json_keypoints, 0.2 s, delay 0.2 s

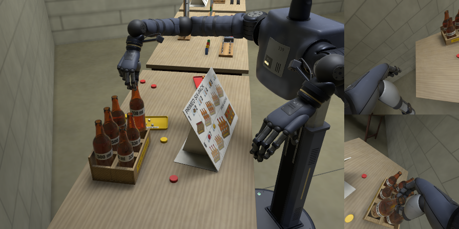R 620 -199 315, 0 0 -100, 59 80 0, 17, tips 15 29 124, 25 62 126, 6 60 125, -10 43 56, -22 42 51. L 403 412 400, 0 0 -100, -100 0 0, 96, tips 15 12 123, 21 -106 124, 4 -106 125, -13 -107 122, -28 -104 102. Base. Camera 848 918 903, -27 -79 -54, -94 34 -2
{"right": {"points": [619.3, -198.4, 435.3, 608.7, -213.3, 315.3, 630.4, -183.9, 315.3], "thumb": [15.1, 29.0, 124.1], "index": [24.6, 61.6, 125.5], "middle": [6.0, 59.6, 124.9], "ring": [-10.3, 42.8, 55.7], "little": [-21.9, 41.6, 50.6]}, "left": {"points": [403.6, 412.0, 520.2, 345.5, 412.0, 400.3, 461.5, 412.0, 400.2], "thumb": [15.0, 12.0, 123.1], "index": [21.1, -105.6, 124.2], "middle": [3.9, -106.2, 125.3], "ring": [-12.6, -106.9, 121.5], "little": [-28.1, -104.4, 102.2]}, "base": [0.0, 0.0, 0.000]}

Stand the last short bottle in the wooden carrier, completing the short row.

{"right": {"points": [621.4, -197.6, 424.9, 615.2, -206.5, 304.9, 628.1, -189.1, 304.9], "thumb": [17.0, 49.9, 117.0], "index": [21.8, 48.0, 120.6], "middle": [5.6, 50.2, 120.6], "ring": [-10.7, 42.3, 56.0], "little": [-21.5, 41.6, 50.7]}, "left": {"points": [402.8, 412.2, 520.4, 344.8, 412.2, 400.4, 460.8, 412.2, 400.4]}, "base": [0.1, 0.0, 0.000]}
